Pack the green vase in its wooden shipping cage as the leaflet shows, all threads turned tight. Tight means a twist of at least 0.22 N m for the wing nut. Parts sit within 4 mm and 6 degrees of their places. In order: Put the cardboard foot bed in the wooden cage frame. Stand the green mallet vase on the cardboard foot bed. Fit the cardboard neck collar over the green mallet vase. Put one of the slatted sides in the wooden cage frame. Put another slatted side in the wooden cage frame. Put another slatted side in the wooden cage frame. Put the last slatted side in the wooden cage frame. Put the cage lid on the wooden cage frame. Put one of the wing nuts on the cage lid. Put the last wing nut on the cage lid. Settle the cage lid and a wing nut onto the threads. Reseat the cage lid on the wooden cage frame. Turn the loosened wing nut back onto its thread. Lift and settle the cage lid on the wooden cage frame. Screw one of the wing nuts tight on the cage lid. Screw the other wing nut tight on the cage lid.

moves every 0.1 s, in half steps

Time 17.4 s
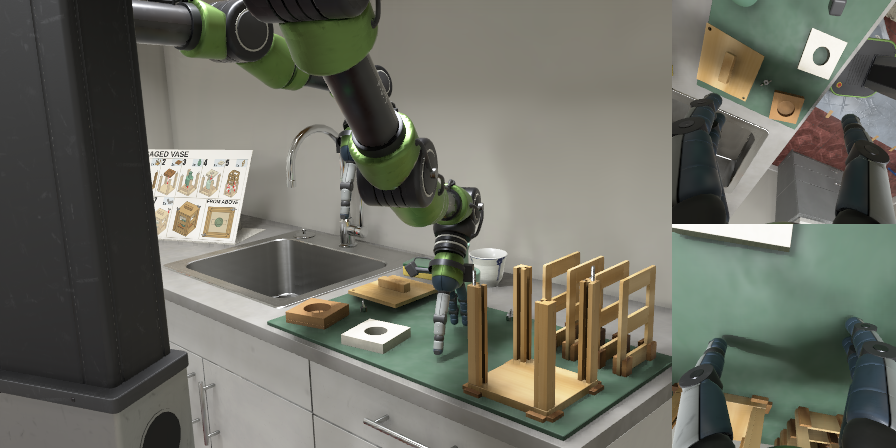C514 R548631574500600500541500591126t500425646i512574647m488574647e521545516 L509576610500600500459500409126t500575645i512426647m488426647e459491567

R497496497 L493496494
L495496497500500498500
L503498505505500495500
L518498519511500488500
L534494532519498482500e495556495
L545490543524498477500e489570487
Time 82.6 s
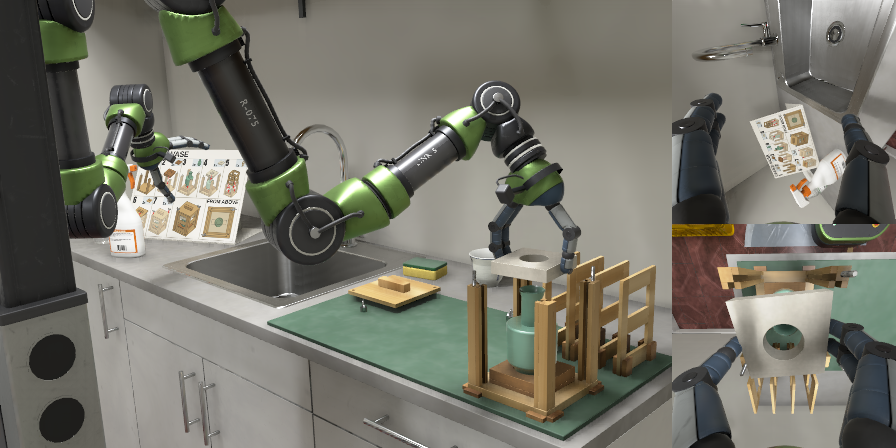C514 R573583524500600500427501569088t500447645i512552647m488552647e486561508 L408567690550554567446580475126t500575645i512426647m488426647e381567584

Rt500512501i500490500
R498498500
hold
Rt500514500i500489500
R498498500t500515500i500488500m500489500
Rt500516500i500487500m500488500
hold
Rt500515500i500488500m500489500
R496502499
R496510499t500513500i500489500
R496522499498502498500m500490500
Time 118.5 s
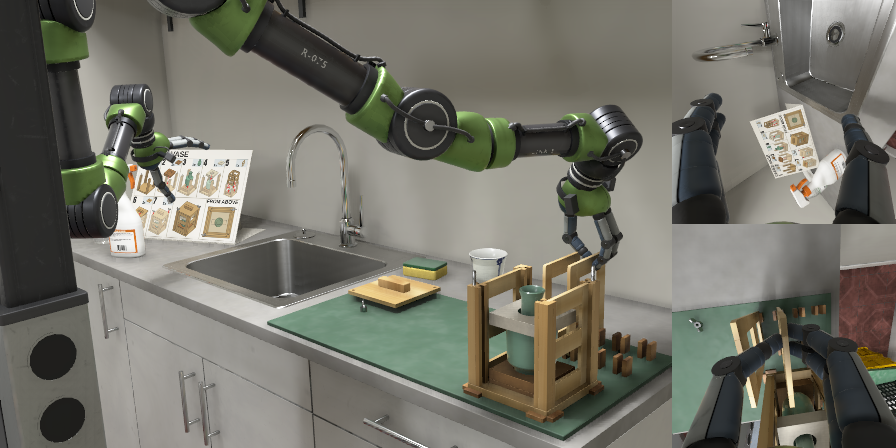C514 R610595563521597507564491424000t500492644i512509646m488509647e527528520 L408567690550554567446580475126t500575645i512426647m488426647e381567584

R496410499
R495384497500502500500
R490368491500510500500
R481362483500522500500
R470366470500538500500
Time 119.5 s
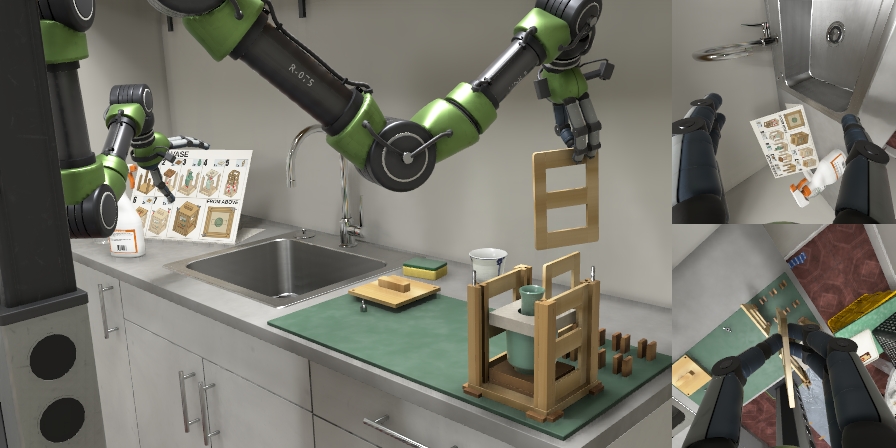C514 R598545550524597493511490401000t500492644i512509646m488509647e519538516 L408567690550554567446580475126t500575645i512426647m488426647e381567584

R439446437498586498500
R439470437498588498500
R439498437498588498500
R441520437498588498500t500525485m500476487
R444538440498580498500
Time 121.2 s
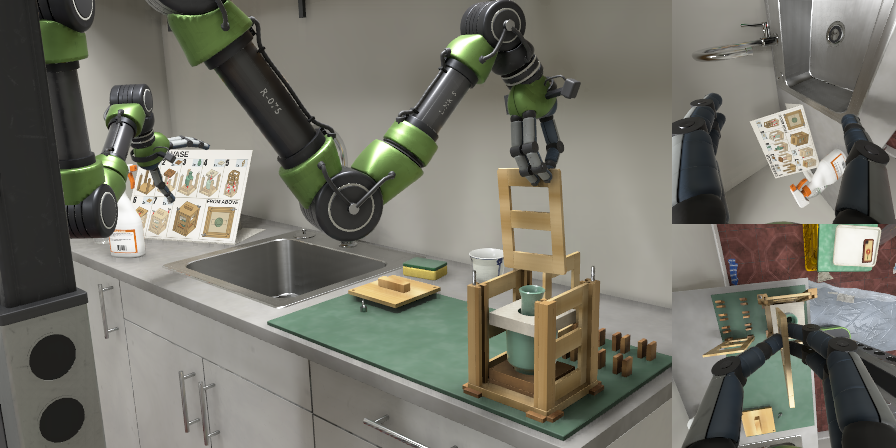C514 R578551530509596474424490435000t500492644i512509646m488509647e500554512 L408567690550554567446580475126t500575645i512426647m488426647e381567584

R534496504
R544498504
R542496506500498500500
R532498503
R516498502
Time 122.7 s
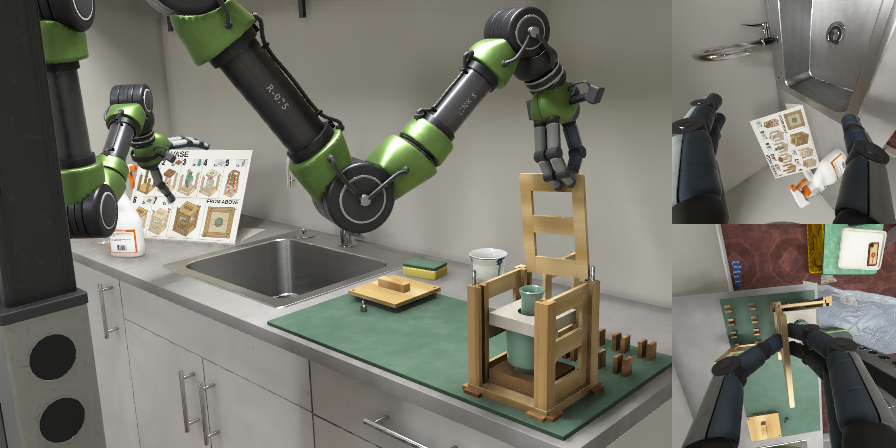C514 R587554531510596474425490435000t500492644i512509646m488509647e504551512 L408567690550554567446580475126t500575645i512426647m488426647e381567584

hold
R496500501
R493502505
R493504505
R495504503t500524487
R498506500
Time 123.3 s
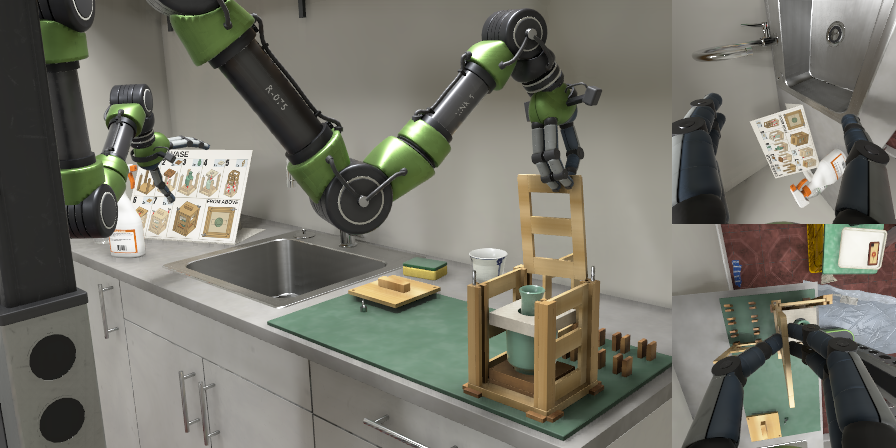C514 R587554531510596474425490435000t500492644i512509646m488509647e503552513 L408567690550554567446580475126t500575645i512426647m488426647e381567584

R498508498
hold
hold
R498500498
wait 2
R500502498502500502500
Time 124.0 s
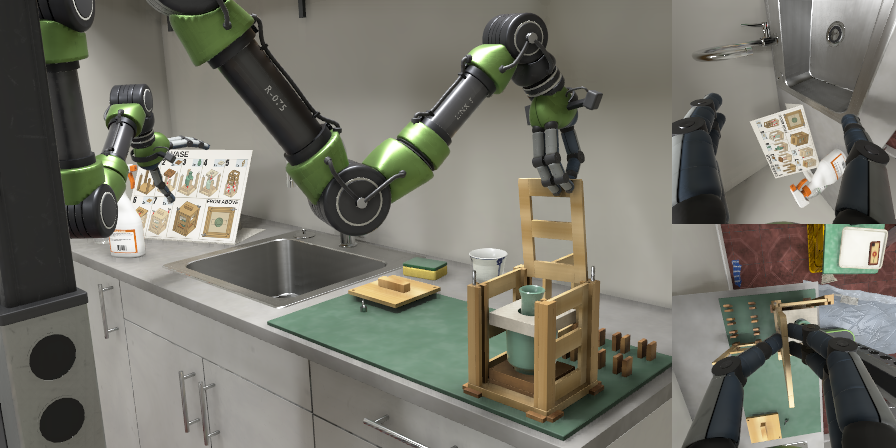C514 R587556531510596474425490435000t500492644i512509646m488508646e503552512 L408567690550554567446580475126t500575645i512426647m488426647e381567584

R501508496
R506520493503500505500
R508532492505500505500
R509552490506500508500
R506570491i500479488m500475486
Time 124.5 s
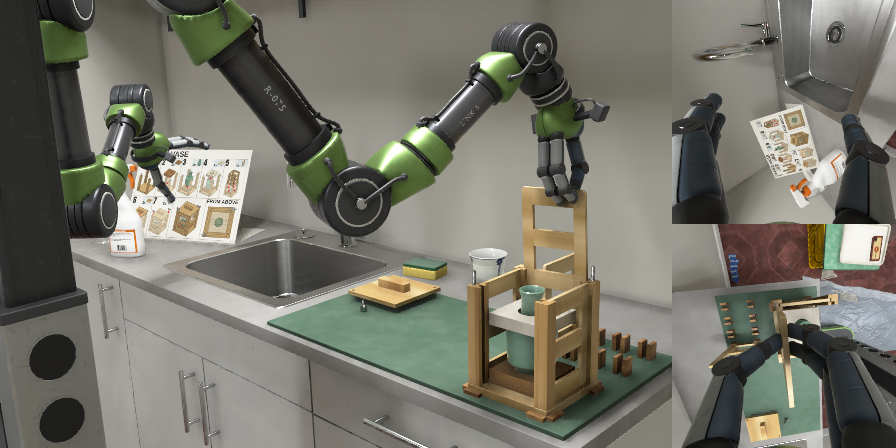C514 R588561530506597476425489435000t500492644i512509646m488508646e503552511 L408567690550554567446580475126t500575645i512426647m488426647e381567584

R504594493503500505500
R501610496
R498620498
R498616500
R498600500
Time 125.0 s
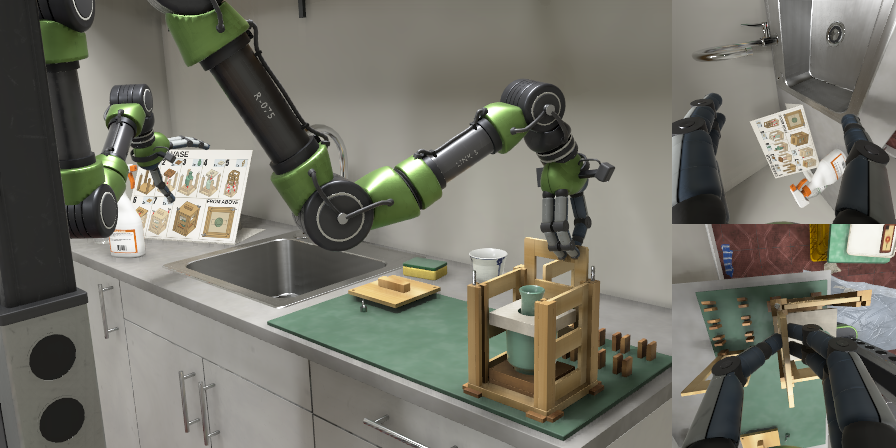C514 R589584530504597478425488434000t500492645i512509645m488508646e496557508 L408567690550554567446580475126t500575645i512426647m488426647e381567584

R498578500
R498548498
R497526497
R497510497
R498504500
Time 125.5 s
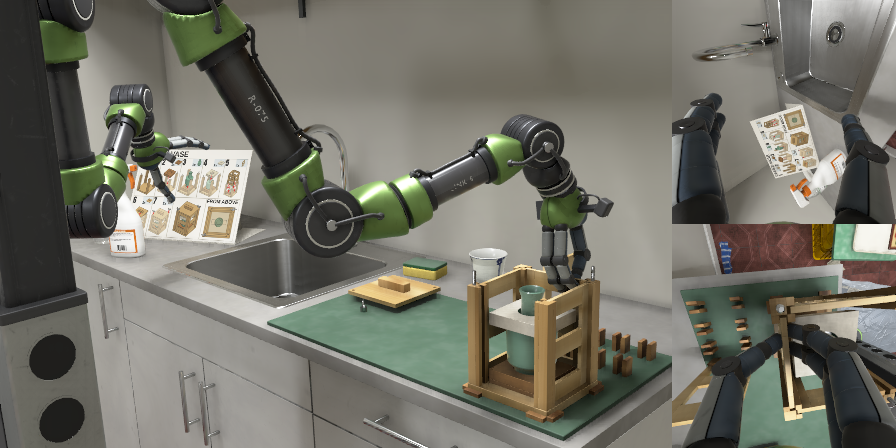C514 R589595529504597478425488434000t500492644i512509645m488508646e493558507 L408567690550554567446580475126t500575645i512426647m488426647e381567584

hold
R498502500
hold
Rt500518491i500484492m500481490
Rt500506497i500494497m500493497
R496500499t500499500i500501500m500501500
Rt500498500i500502500m500502500
Rt500497500i500503500m500503500
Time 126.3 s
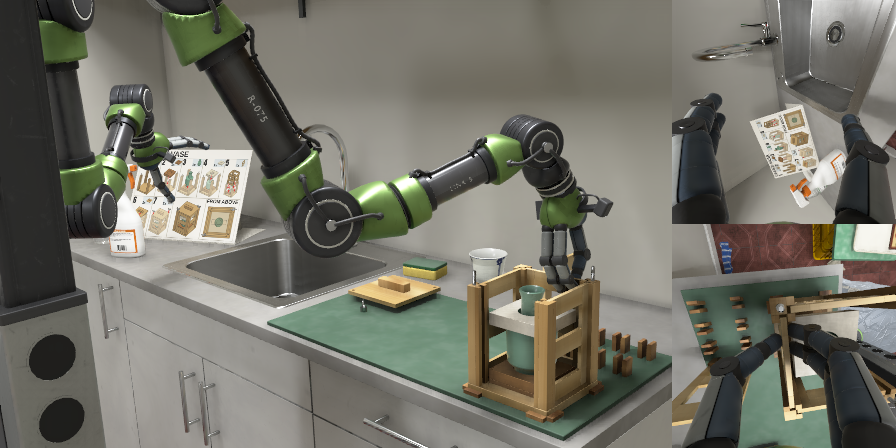C514 R589595530504597478425488434004t500490645i512511646m488510647e493558507 L408567690550554567446580475126t500575645i512426647m488426647e381567584

Rt500496500i500504500m500504500
Rt500493500i500506500m500506500
Ri500504501
Rt500496501
hold
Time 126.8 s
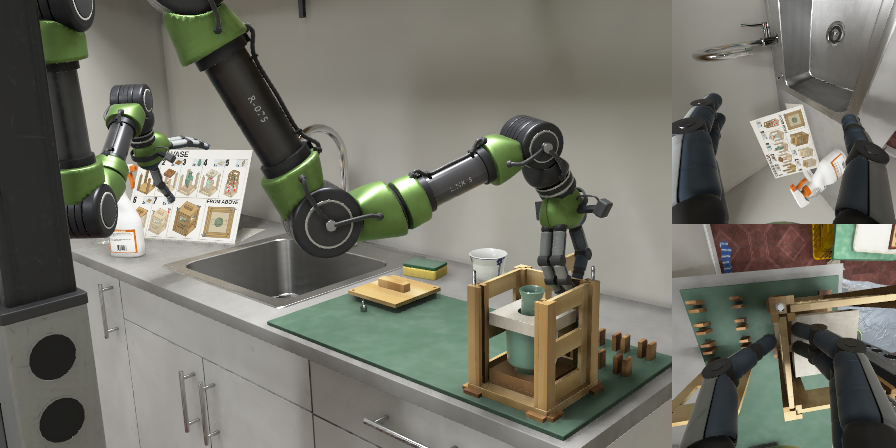C514 R589595530504597478425488434017t500483645i512517646m488516647e492558507 L408567690550554567446580475126t500575645i512426647m488426647e381567584

R500490498
R500476498
R500456502500496500500
R500440508500490500500
R503436521500476500500t500499500i500501500m500501500
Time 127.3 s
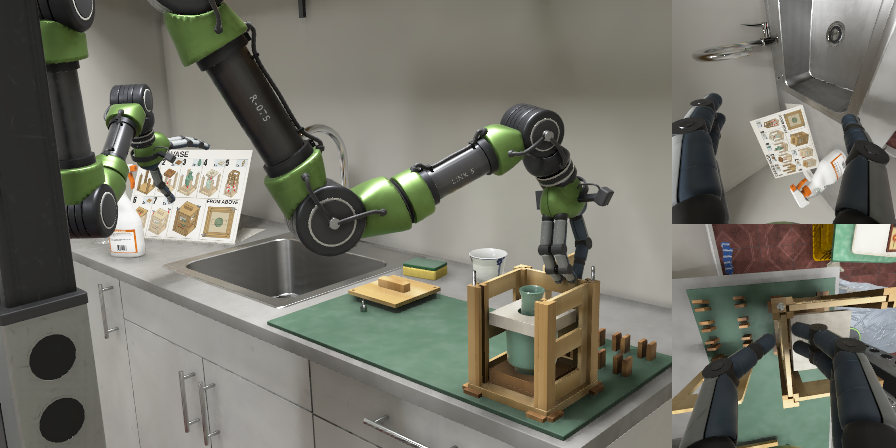C514 R589589530505597478427488433018t500482646i512517647m488517647e494558508 L408567690550554567446580475126t500575645i512426647m488426647e381567584

R508446537500460500500
R512466554502442500500
R517488568502428500500i500501500
R520502574502418498500
R521510577502414498500
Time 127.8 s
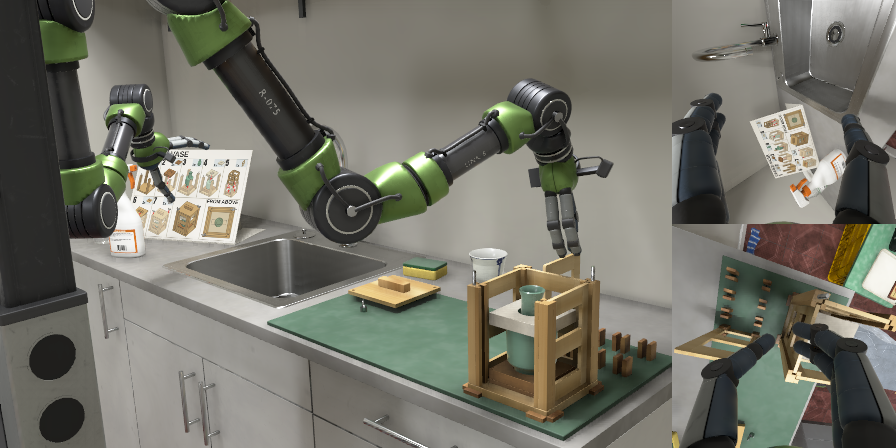C514 R593583542514597482461488409020t500481646i512518647m488518647e500554511 L408567690550554567446580475126t500575645i512426647m488426647e381567584

R521512577502414498500
R521512579502414498500
R521512579502414500500
R521512579504414501500
R522510575504418501500
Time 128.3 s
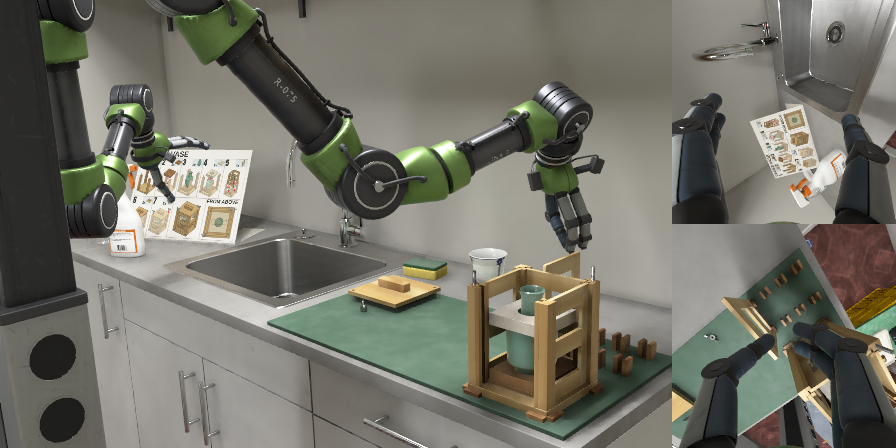C514 R598586559522597494524489403020t500481646i512518647m488518647e510546516 L408567690550554567446580475126t500575645i512426647m488426647e381567584

R519510570504422499500
R516506557502436498500
R511504543502452498500
R506502526500470500500
hold
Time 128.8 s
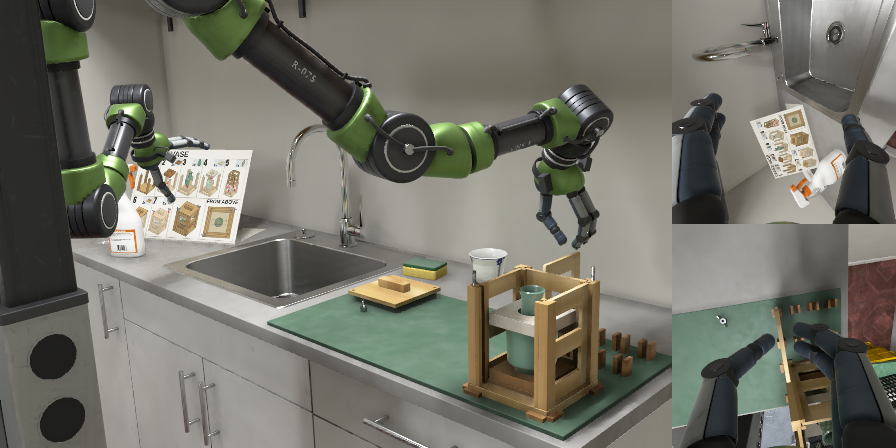C514 R602588571522597506563491423020t500481646i512518647m488518647e520535522 L408567690550554567446580475126t500575645i512426647m488426647e381567584

R500498502500494500500
hold
hold
hold
R498512498
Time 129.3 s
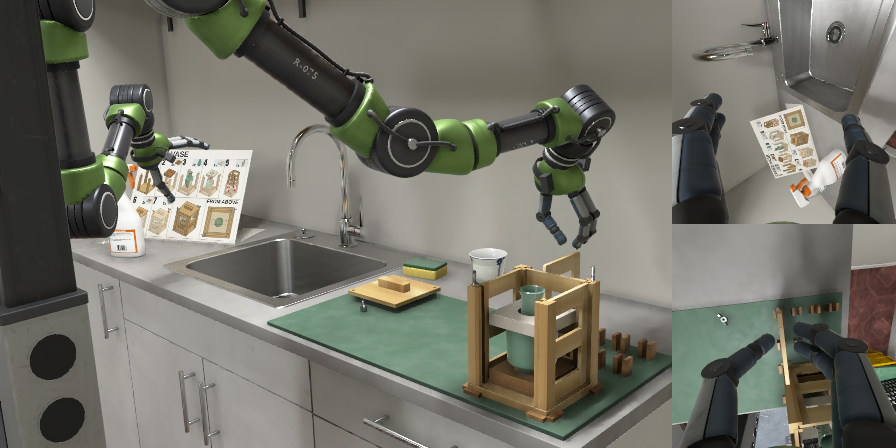C514 R602588572522597507565491425020t500481646i512518647m488518647e521534523 L408567690550554567446580475126t500575645i512426647m488426647e381567584

R496526499
R497542497
R496548499t500505500i500495500m500495500
R498542498t500506500
R498528500t500506500i500495500m500494500
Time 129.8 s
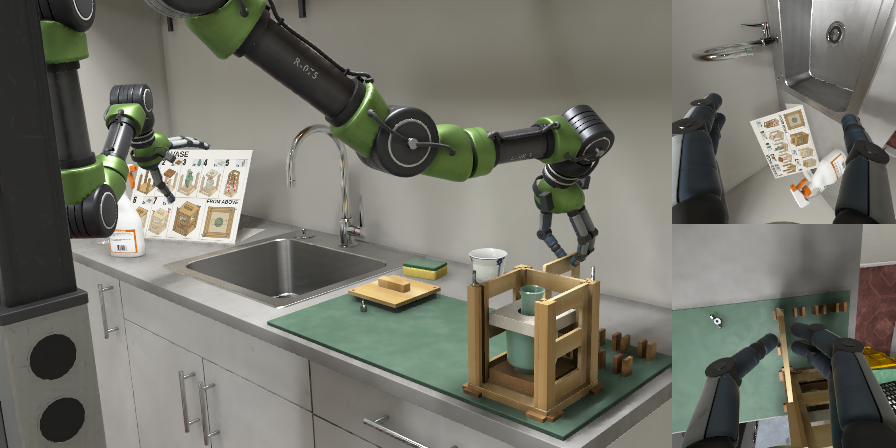C514 R602597572521597506565491425012t500486646i512514647m488514647e521534523 L408567690550554567446580475126t500575645i512426647m488426647e381567584

Rt500506500i500494500m500494500
Rt500506500i500494500m500494500
Rt500506500i500494500m500494500
Rt500501500i500494500m500499500
Rt500511494i500492496m500491496
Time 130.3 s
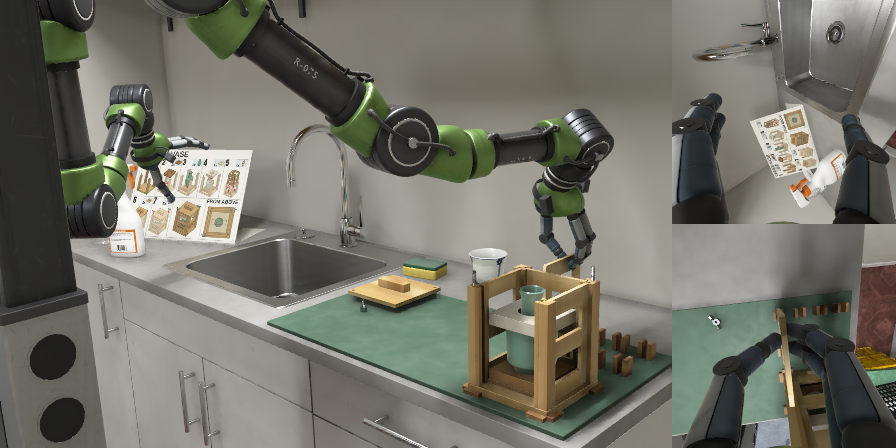C514 R602598572522597506565491425003t500489647i512509648m488510648e521534523 L408567690550554567446580475126t500575645i512426647m488426647e381567584

Rt500521487i500484491m500483491
Rt500529481i500478487m500477487
Rt500527483
hold
R497498497
hold
R497496497
